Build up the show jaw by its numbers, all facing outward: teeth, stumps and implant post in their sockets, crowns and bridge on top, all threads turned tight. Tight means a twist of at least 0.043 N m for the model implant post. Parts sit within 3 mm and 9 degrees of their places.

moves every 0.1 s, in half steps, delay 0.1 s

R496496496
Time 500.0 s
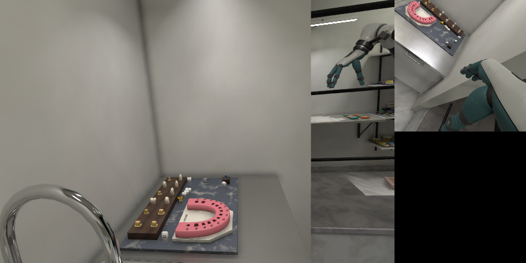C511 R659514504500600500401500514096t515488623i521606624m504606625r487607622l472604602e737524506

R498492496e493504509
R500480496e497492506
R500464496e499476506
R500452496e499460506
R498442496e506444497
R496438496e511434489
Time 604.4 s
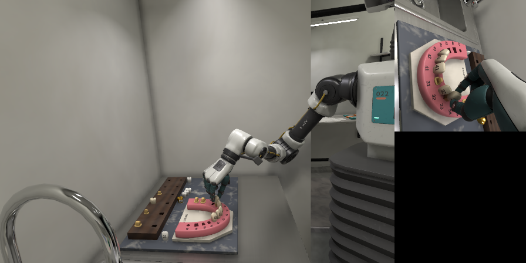C511 R507601446481596518423497436006t516530624i516556626m507545562r490543556l478542551e591581503

hold
hold
R502498498
R502502498
R502506498
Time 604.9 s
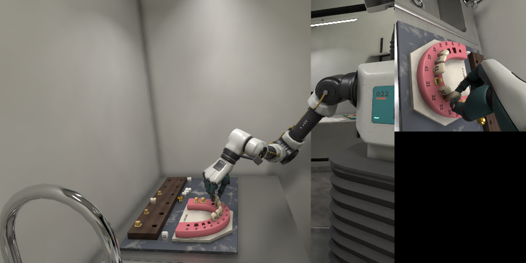C511 R507600446481596518423497436006t516530624i516556626m507545562r490543556l478542551e591581503

R502510498
R500510498
R500508498
R502508498
R502508498
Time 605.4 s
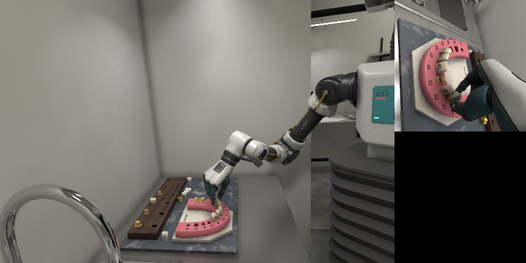C511 R507603446481596518423497436006t516530624i516556626m507545562r490543556l478542551e592581502

R502506496
R502502496t499513496
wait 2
Rt500508498i502491497
Rt500502500i500498500
Rt500498500i500501500
Rt500496500i499503500
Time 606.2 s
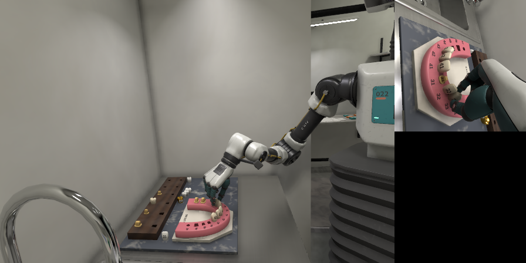C511 R507604446481596518423497436007t516529624i516557626m507545562r490543556l478542551e593582501

R500500498t500493500i499508499m500500501r500499501l500500501
Rt500492500i499512499m500499505r500498504l500498504
Rt500497500i500509499m500499504r500499503l500499503
Rt500502500i500504500m500499507r500499507l501498505
R502490498m500500503r500499505l500500503
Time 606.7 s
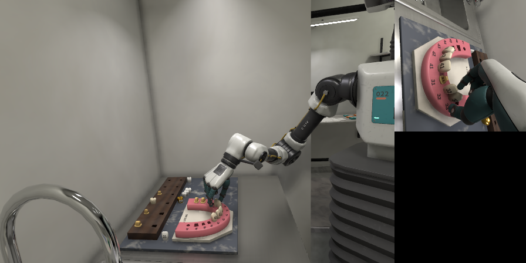C511 R507605446481596518423497436019t516523624i515568625m507544567r490541560l478540554e593582502

R502468498m499501504r500500504l500500503
R492452501498504500500t500495500i500506500m499501503r500500502l500500502
R469456511493514495500m500500502r500500502
R444472520487524489500m500500502
R427490528485530488500m500500502l501500501
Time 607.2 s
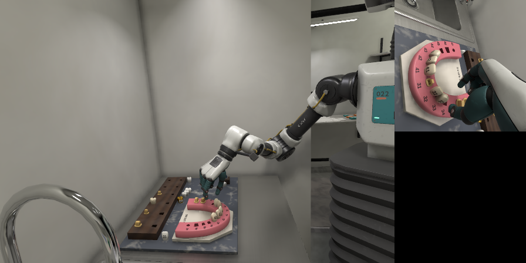C511 R503597448484597516419497441024t515520624i515573625m506544572r490541565l478540558e588578505

R419498531483534488500m500499503
R419502531481532490500m500500501
R419502531481532492500m500499501l500499501
R421504533481532492500
R421504533479532494500
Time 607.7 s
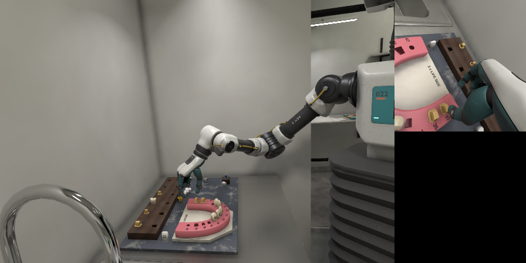C511 R483598456498600502406499467025t515519624i515575625m506544574r490541566l479539559e576572501

R421504533479532496500
R421504533479532496500
R423504533480532498500
R423502533480532500500
R423502535480532500500
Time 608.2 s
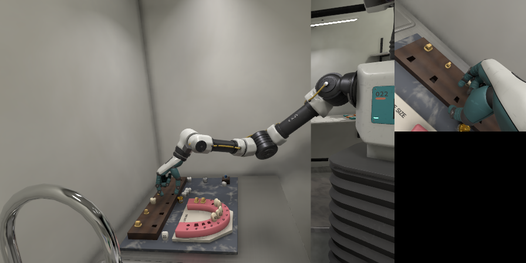C511 R462600464501599483400500495025t515519624i515575625m506543574r490541566l478539559e565568490

R427502532482532502500
R442504524484526502500
R460502516490518503500
R481498508494510503500
hold
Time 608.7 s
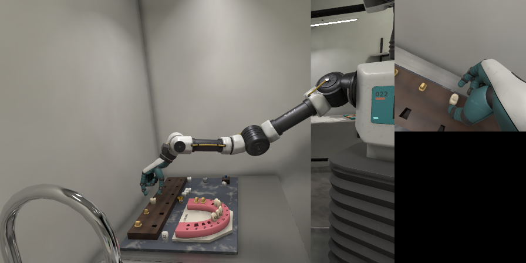C511 R446601470495595470401501517025t515519624i515575625m506543574r490541566l478539559e554559479

hold
hold
hold
R504496500
R506494501
hold
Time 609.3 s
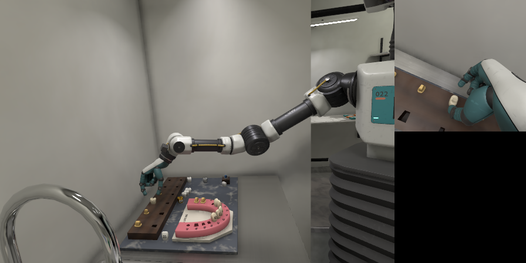C511 R446601470495595469402500518025t515519624i515575625m506543574r490541566l478539559e554559478

hold
hold
R504508498i500499500
R506520497t500505500i500494499m500500499
R506524497t500503500i500497500m500501500
R504520500t500505500i500495500
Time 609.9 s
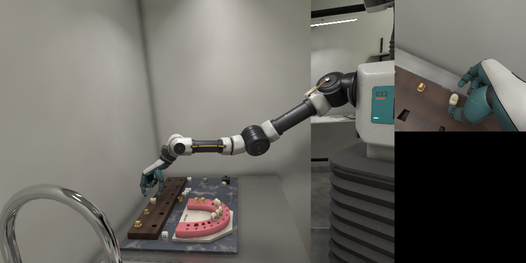C511 R446603470495595469402500518023t516520624i515573625m506543574r490541566l478539559e554560478

R504514500t500499500i500501500m500500501
R504510500t500505499i501494499m500500499l501500499
Rt499499500i499501500m500499500l501500500
Ri499501500
Rm500500501
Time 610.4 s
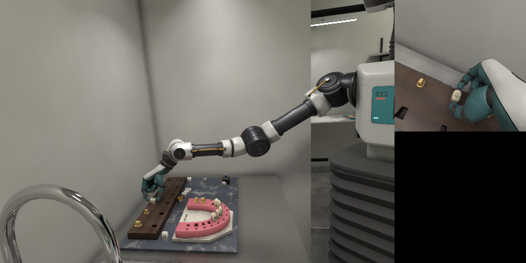C511 R446608470495595469402500518016t516525624i516568625m506543573r490541566l479539559e554560477

Rt500503500i500496500
Ri500496500
Rt500504500
Rt500503500i500496500
Rt500503500i500496500
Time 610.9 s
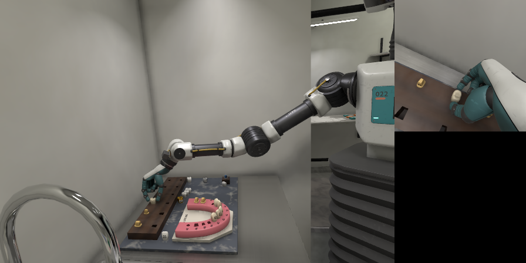C511 R446608470495595469402500518014t515526624i515567625m506543574r490541566l479539559e554560477

Ri500496500
Rt500503500i500496500
Rt500501500i500498500
Rt500507499i501493498m500500498r500500499l500501499
Rt501513497i502487496m500500497r500500497l500500497
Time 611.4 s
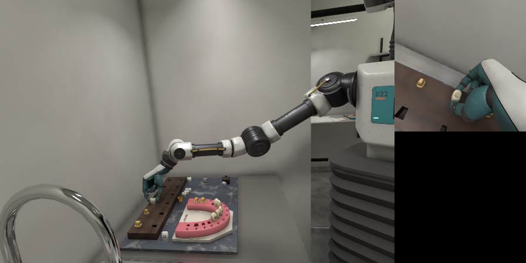C511 R446608470495595469402500518011t515528624i515564626m506543574r490541566l479539559e554560477

R504482500t501515496i502486495m500500497
R504458500t501516495i502485495m500500497r500500497l501500497
R515448488502508500500m500500497r500500497l501501498
R535454470502522500500m500500497l501501498
R553470452500534500500m500500497r500500497l500500498
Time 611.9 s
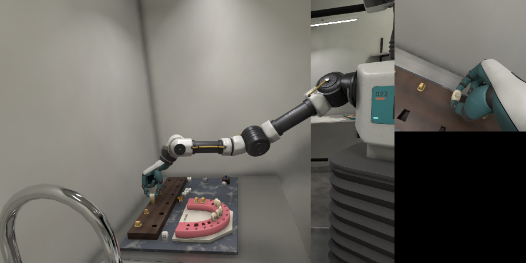C511 R446602470494595470402500520008t515530624i515562625m506544570r490541562l479539556e555561479

R560480443500538500500
R562488439500540500500t502515496m500500497r500501497l500500498
R560490439500540500500
R560492439500540500500m500500497r500501498l500501498
R560492441500540500500
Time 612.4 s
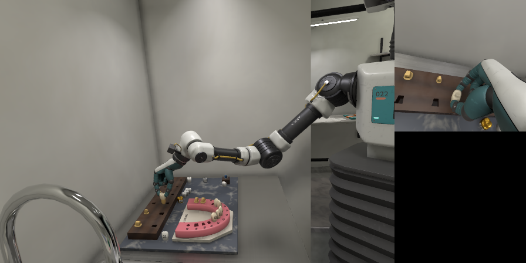C511 R460597456484595474414500550008t515530624i515562625m507544566r490541558l479540553e565574476

R562492441500540498500m500501498r499501498l500501499
R562490439500540498500
R562490439500540500500
R562490437500540500500
R562492437500540498500
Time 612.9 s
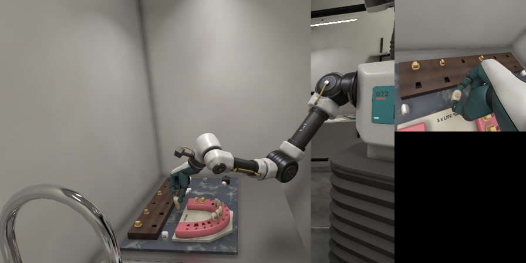C511 R477595440475595481440499580009t515530624i515562625m507545564r490542556l478541551e574583453

R560492437500540498500
R560492437500540498500
R560492439500540500500
R556500446500536500500
R544508457500528500500
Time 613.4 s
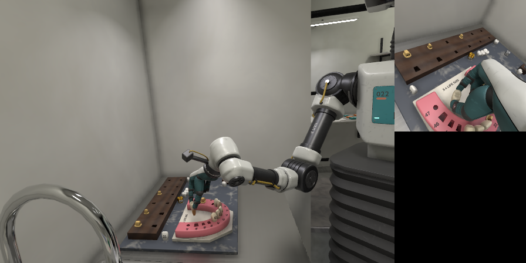C511 R490594427470595490469500595009t515530624i515562625m507545564r490542556l478541551e580582435

R529512473500520498500
hold
R504500498
hold
hold
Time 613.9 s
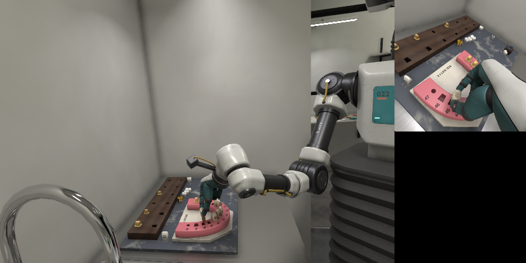C511 R496596421470595495483500599009t515530624i515562625m507545564r490542556l478541551e583581429

R504496498
R504498496502502500500
R502502496502504500500
R502504498
R502508500500502500500
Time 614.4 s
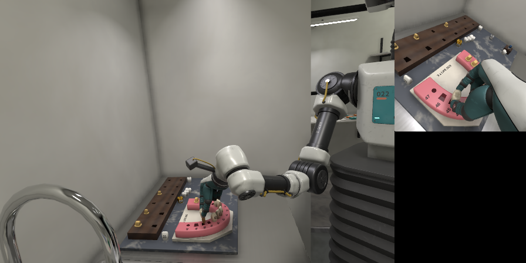C511 R496597420470595496485499599009t515530624i515562625m507545564r490542556l478541551e582580428

R502508500
R502508500
R504508500
R504508500
R504506500
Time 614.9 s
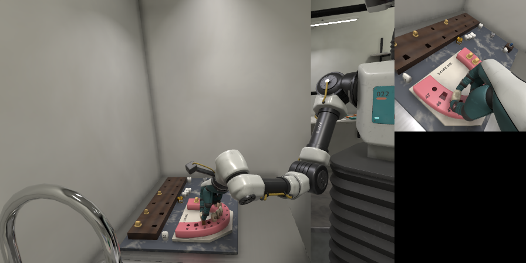C511 R496600420470595496486499599009t515530624i515562625m507545564r490542556l478541551e583581428

R502506500
R502508500
R502508500
R504508500
R504506500
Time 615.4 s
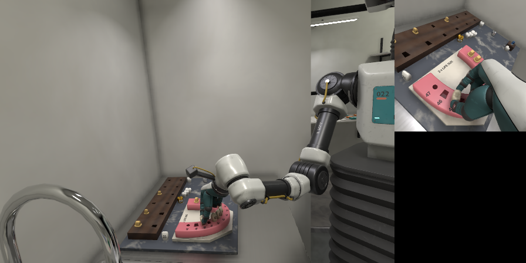C511 R496603420470595496486499599009t515530624i515562625m507545564r490542556l478541551e583581429

R504504498
hold
R502496500
R502496500
hold
hold
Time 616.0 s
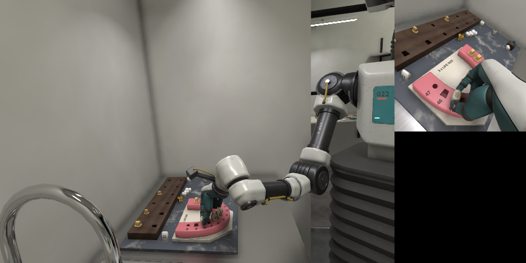C511 R496604420470595496485499599009t515530624i515562625m507545564r490542556l478541551e583581429

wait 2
Rt502513496i502488496m500500499r500501500l500501500
Rt501506499i501495499
Rt500499500i500501500m500500501r500499500l500499500
Rt500497500i500503500m500500501r500499500l500499500
Rt500495500i500504500
Rt500494500i500506500m500500502r500500503l500500502
Rt500496500m500501504r500499504l501499503
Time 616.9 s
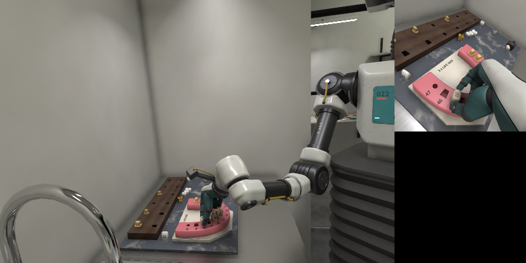C511 R496604420470595496485499599013t515527624i515565625m507545564r490542556l478541551e584581429

Rm500500506l501498504
Rt500502500i500499500m499499509r500499508l501499507
R502478500500496500500t500506499i500495499m499498506r500500506l501500505
R498456502500492500500t500502500i500498500m500499504r500500505
R481450514500482500500t500505499i500496499m500500501r500500501
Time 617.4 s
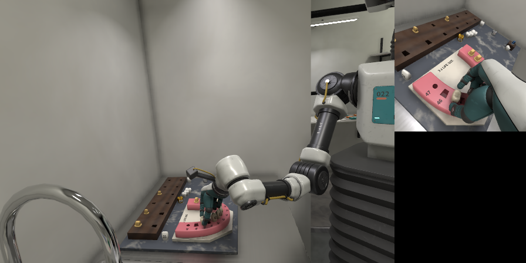C511 R496603420470595496485499599016t515525624i515569625m506544573r490540565l479539558e583581429

R461460526502470498500t500499501i500501501l500500501
R443474534502464496500t500504499i500496499l500499500
R438484539502460496500t500498501i500501501
R438492539502462496500
R438494539502460498500
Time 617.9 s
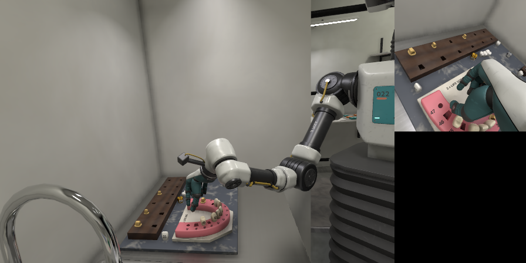C511 R485595427475596489460500592011t515528624i516566625m506543574r490540566l479539559e576580436

R440494537502462498500
R440496537502462498500
R440496537502462498500
R440494539502460498500
R438494539504460500500
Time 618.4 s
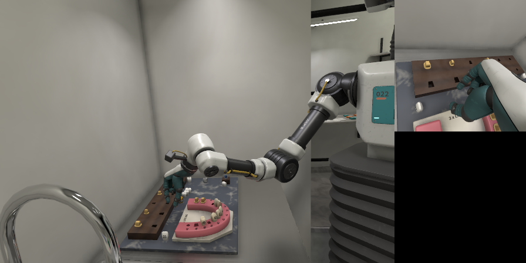C511 R467595437484597483429500570015t515526625i516568626m506543574r490540566l479539559e564574452

R438494539504462500500
R440498537504462500500
R440498537502462500500
R439504535502462498500
R441512535504462500500
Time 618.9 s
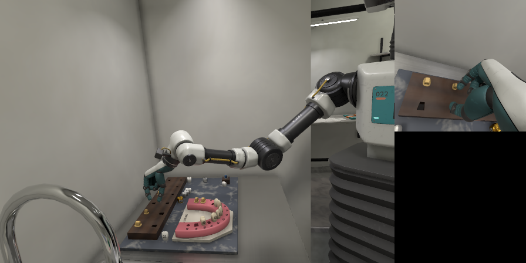C511 R450595447492598482409500541015t515526625i516568626m506543574r490540566l479539559e554563458

R458524525504466500500
R483534512504472502500
R498528502502482502500
hold
R504496500500498500500
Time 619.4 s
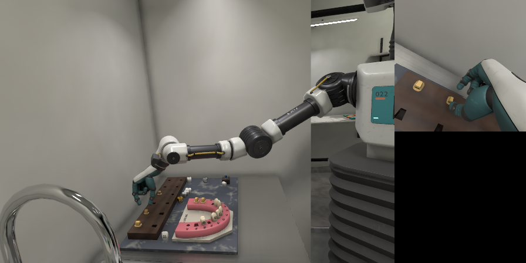C511 R443602452497598483402500519015t515526625i516568626m506543574r490540566l479539559e549555458

hold
hold
R504510498t500504499i500496499
R504520498t500508498i500492498m500500499r500500499l500501499
R506524497t500504499i500496499m500500501r500500501l500501500
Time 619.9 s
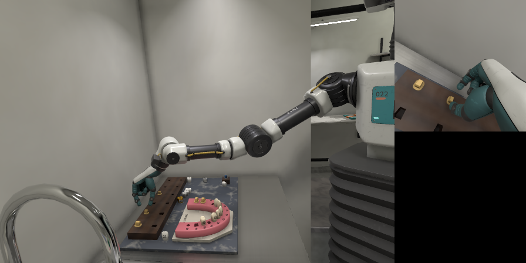C511 R442603452497599483402500518014t515526625i516567626m506543574r490540566l479539559e549554458

R506518497t500506499i500494499m500500499r500500499l500501499
R506514497t501507498i501493498m500500497r500500497l501500497
R504508498t501507498r500500497l501501497
R504504500t499495501i499506501m500500502r500500501l500500501
Rt499492502i498509502m500500502r500500502l500500502
